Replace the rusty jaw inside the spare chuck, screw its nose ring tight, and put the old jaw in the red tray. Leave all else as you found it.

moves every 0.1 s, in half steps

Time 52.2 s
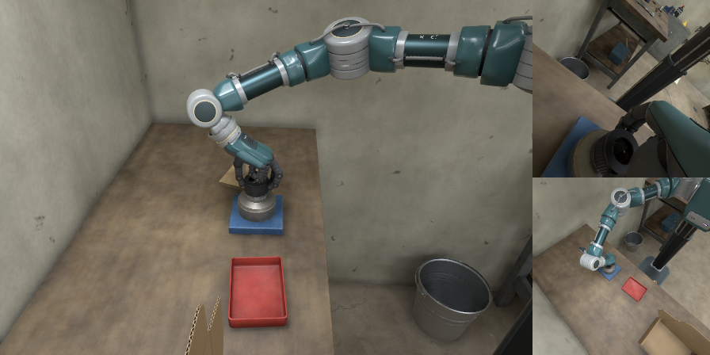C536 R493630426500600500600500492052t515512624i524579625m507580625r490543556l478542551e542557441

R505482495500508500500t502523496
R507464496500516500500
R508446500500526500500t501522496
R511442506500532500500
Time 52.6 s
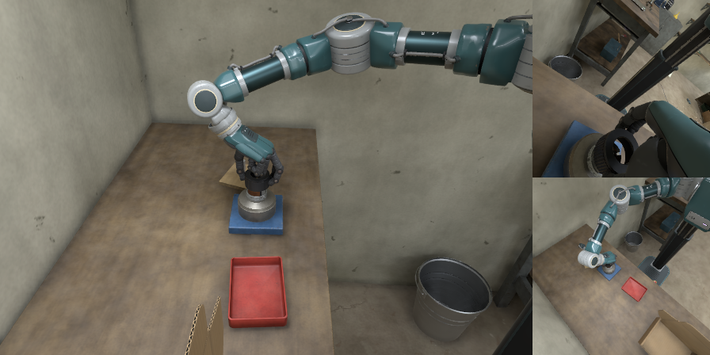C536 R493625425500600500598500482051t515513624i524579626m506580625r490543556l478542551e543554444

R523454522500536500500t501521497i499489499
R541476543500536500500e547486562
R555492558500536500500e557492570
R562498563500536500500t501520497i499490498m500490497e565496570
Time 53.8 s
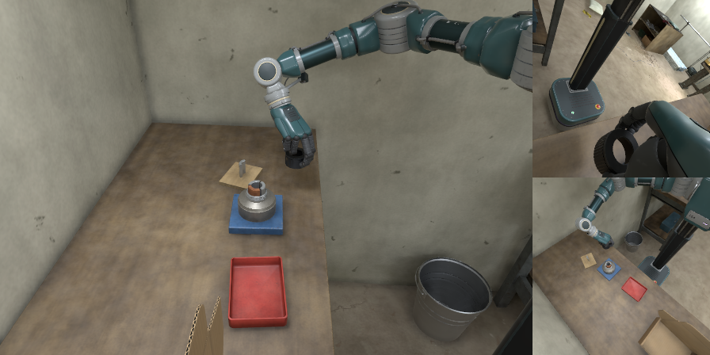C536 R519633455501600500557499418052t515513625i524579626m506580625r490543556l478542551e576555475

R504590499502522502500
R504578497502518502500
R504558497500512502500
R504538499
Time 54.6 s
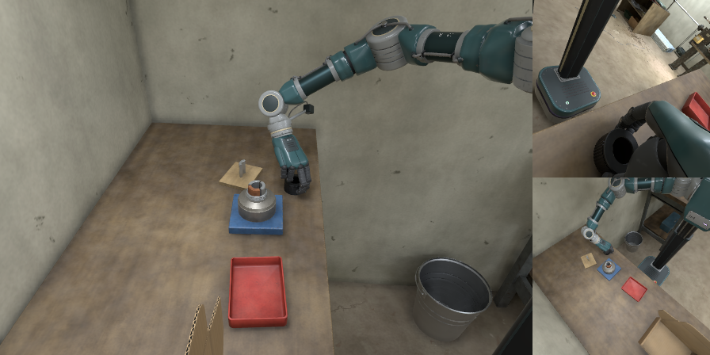C536 R519653455500600500546500411052t515513625i524579626m507580625r490543556l478542551e573563472

Rt501517498i499491499m500491498
R504498497500498500500t500507499i499496499m500496499
Rt500499500i500501500m500501500
R502494498500502500500t500499500
R502474498500510500500t500499500i500502500m500502500
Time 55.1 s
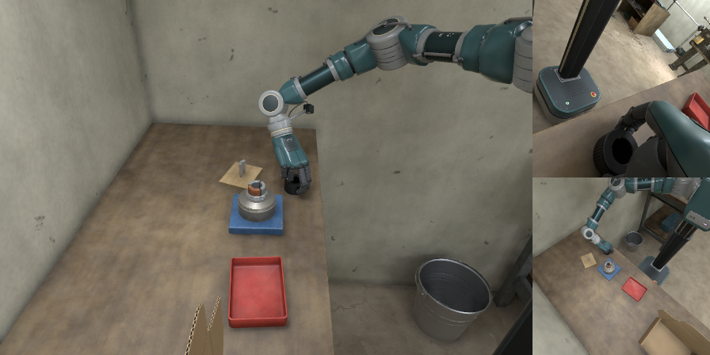C536 R519652455500600500545500411056t515510625i524580626m507581625r490543556l478542551e573563472

R502452498500518500500t500499500i500502500m500502500
R504436497500526500500t500496500i500505500m500505500
R504430497500528500500t500493500i500508500m500508500r500499502l500499501
R502434498500526500500t500494500r500498506l501498505e530472518
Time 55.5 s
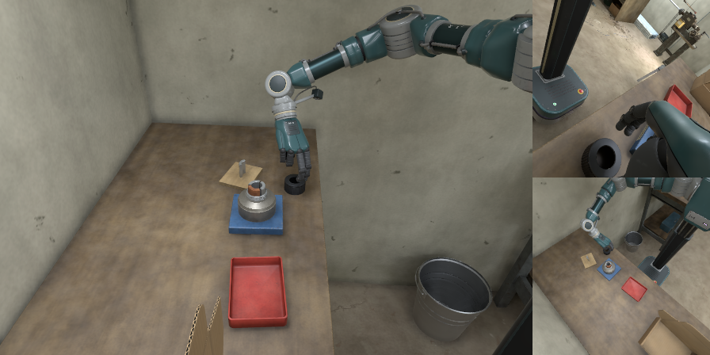C536 R519639455500600500528500404067t515506625i524587626m507587626r490542557l478541551e581558477

R502448498500520500500t500497500r500498504l500498504e525478513
R502470498500512500500r500499507l501498504e516486507
Rr500499505l501498503
R502498498l501499503
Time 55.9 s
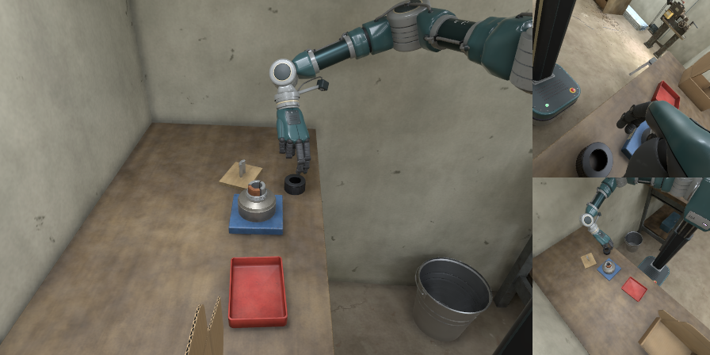C536 R519634455500600500521500402071t515504625i524589626m507590625r490540564l479538557e585554479

Rr500500502
Rr500500501
Rt500499500i498503500m499494499l500501501
Rt500494500i496508500m498478491
Rt500488499i494513499m499458469
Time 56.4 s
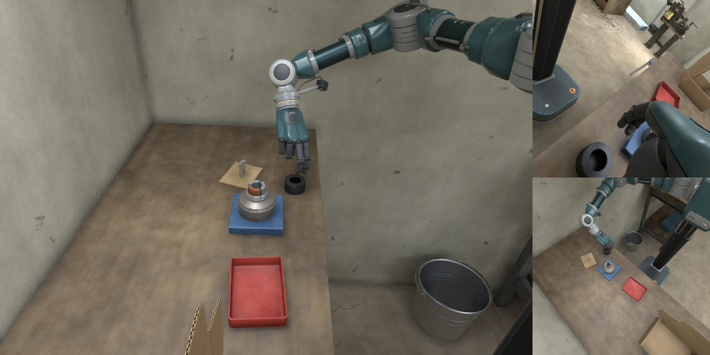C536 R519634455500600500521500402070t515502625i522592626m506582624r490540566l479539559e584554479

Rt500486499i494513499m500461455l500500501
Rt500489498i495509498m502477460
hold
Rm500499492
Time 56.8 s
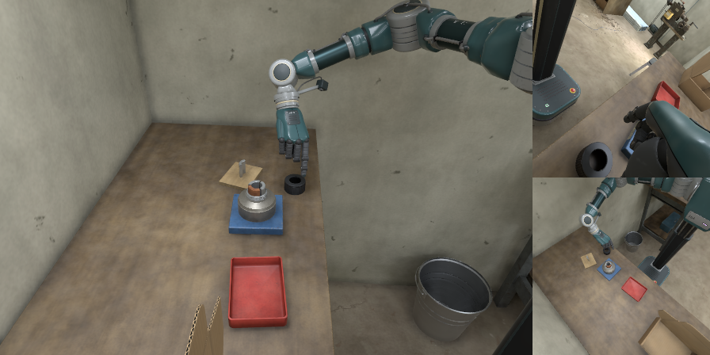C536 R519634455500600500521500402072t515488623i516606624m506544577r490540566l479539559e584554479

hold
hold
hold
hold
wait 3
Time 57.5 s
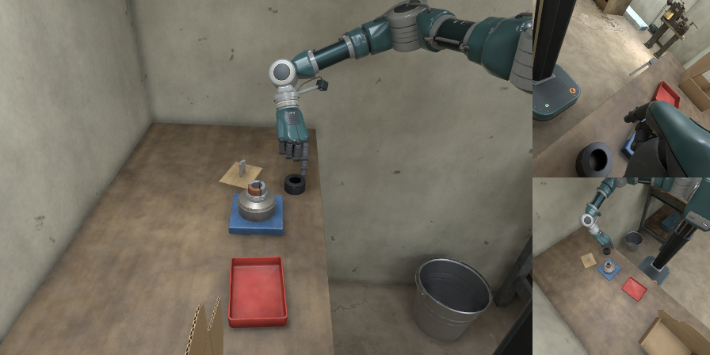C536 R519634455500600500521500402072t515487623i516606624m506543575r490540566l479539559e584554479

R502468498t500510502i499490502
R501440496500502500500t500516502i499485502
R496422489500510502500t500517501i500483501
R490426480501518504500t500513500i500488500
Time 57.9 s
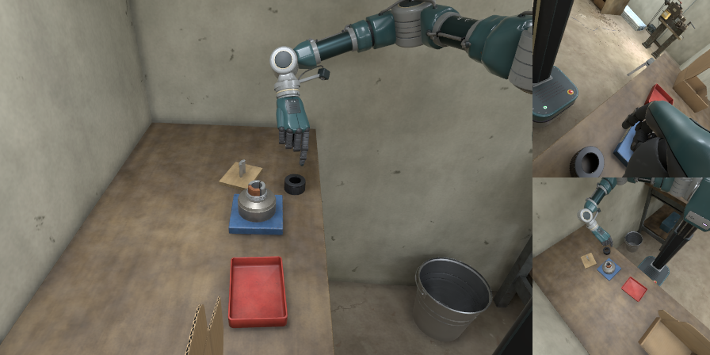C536 R518624454499600500519500402051t515501624i515592626m506543575r490540566l479539559e587552480

R480446471501526506500t500512500i500489500
R474470464502532508500t500514500i500488500
R472488461500536508500t500515500i500488500
R472496461500536508500t500511500i500488500
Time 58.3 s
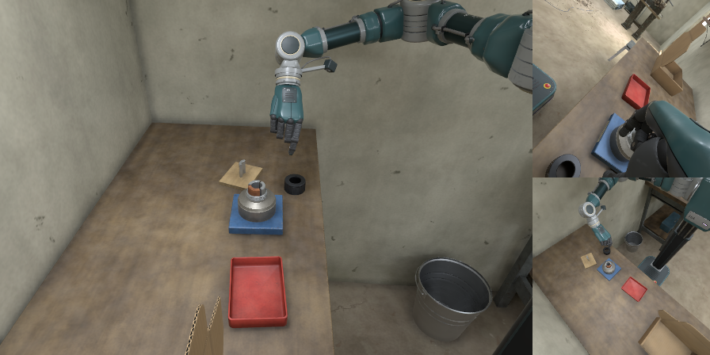C536 R513617448495600501497501400028t515517624i515577625m506543575r490540566l479539559e591550481

R469500459500536508500t500509500i500488500
R466502456502536508500t500508500i500489500e498494500
R461504449501536504500t500508500i500494500e483494495
R455506442498536500500t500503500i500496500e467496490
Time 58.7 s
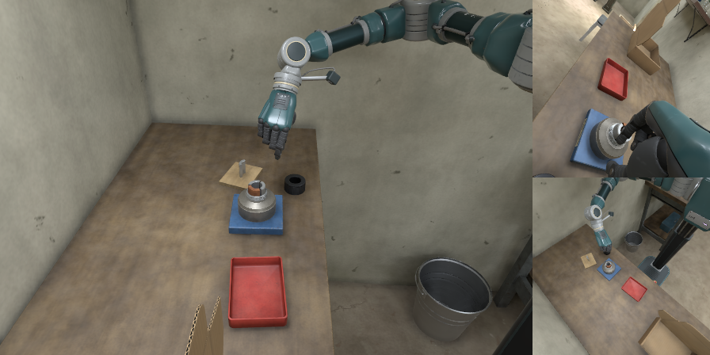C536 R505617439491600503471501404012t515527624i515565626m506543574r490540566l479539559e590549481

R446510434495534495500t500503500
R438510427494532491500t501504499i501493499m500500499
R446510434496526489500t500501500i500499500m500501500
R457506448496518491500t500501500
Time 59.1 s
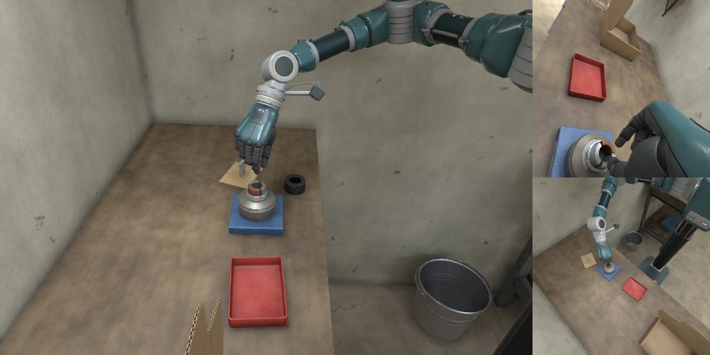C536 R494620425498600501451500413006t515531624i516560625m506543574r490540566l479539559e577549476

R478502470
hold
hold
hold
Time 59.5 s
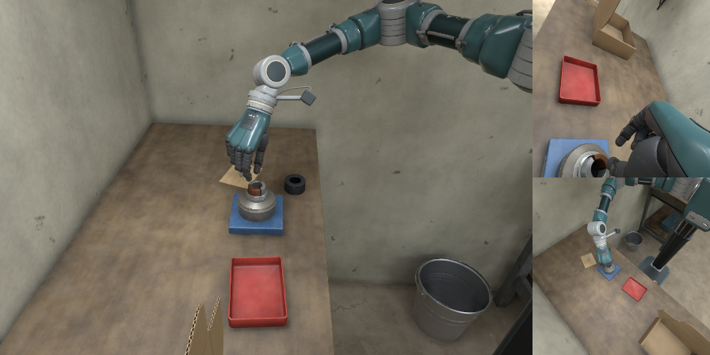C536 R491620421500600500447500415007t515531624i515563626m506544574r490540566l479539559e574550474

R502520500
R502542500
R504548499
R504538497
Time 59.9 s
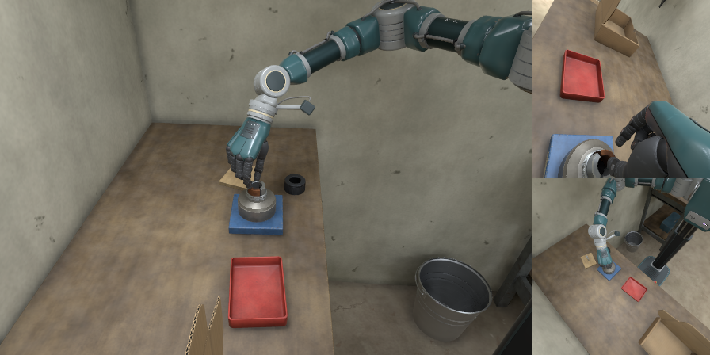C536 R491627422500600500448500415007t515531624i515563626m506544574r490540566l479539559e573552473

R504532497e493512495
R504526497e493506495
R502516498
hold
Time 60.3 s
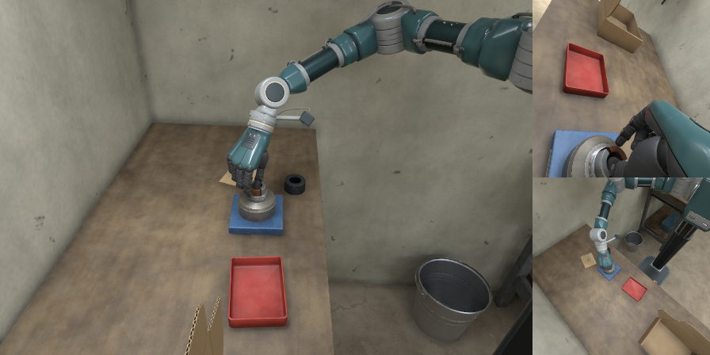C536 R491632422500600500448500415007t515531624i515563626m506544574r490540566l479539559e571554472

hold
hold
Rt500505500i501494500
hold
Ri501494500
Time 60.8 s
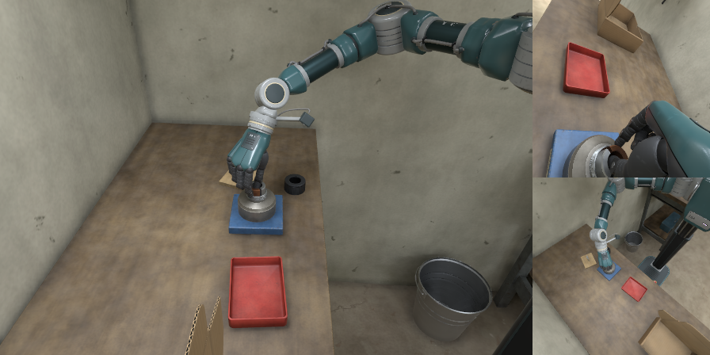C536 R491633422500600500448500415002t515534624i516559626m506544574r490540566l479539559e571554472

Rt500504500i500494500
Rt500504500i500498500
Rt500504500i500499499
Rt500503499i501493498m500499499
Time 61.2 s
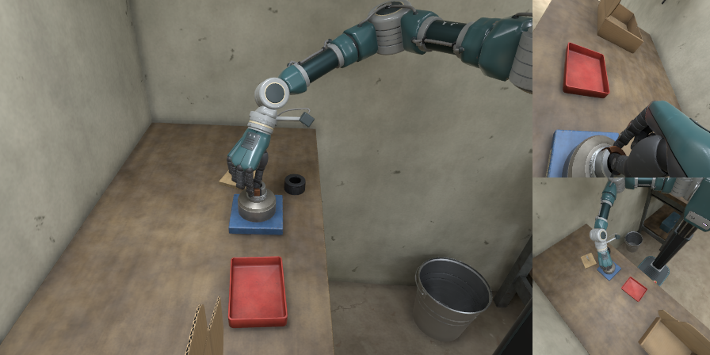C536 R491633422500600500448500415000t515537625i516557626m506544574r490540566l479539559e571554472

Rt501507497i502488496m500500497r500500498l501501498
Ri502487496r500500497
Rt501509497m500500497l501501497
Rm500500497r500500497
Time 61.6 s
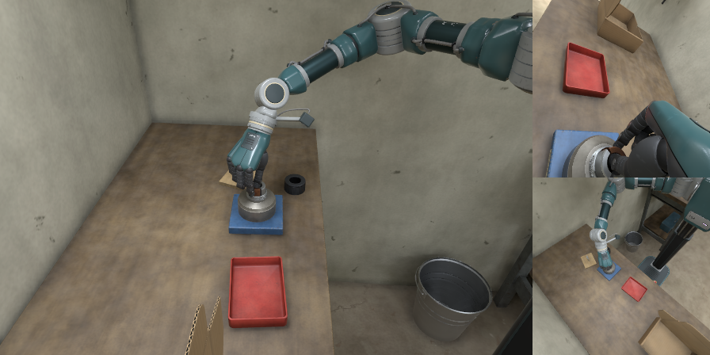C536 R491633422500600500448500415000t515536624i516555626m506544571r490540563l479540557e571554472

R504498499m500500497r500500497l500500498
Rm500500497l500500498
Rm500500497r500500497l500500498
R502496498
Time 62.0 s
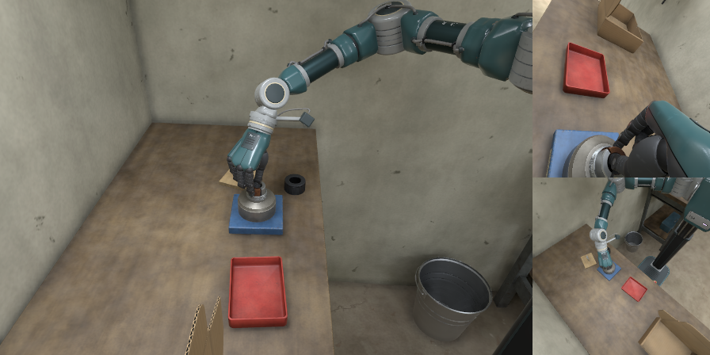C536 R491633422500600500448500415000t515537624i516555626m506544567r490540560l479540554e572554472

R502484498m500500497r500501497l500501498
R502470498
R504460497m500500497l500501498
R504456497r499501498l500501498
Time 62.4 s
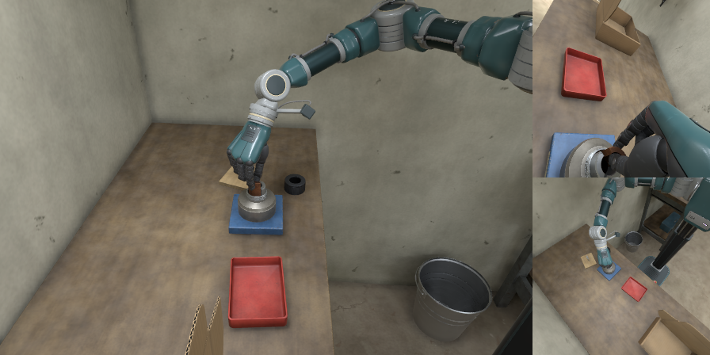C536 R491627422500600500448500415000t515536624i516555626m506544564r490541558l479541552e573552473

R502446498
R502438491500500502500m500501499
R505448462500506508500r500502499e507478507
R507468433499512516500e505482503
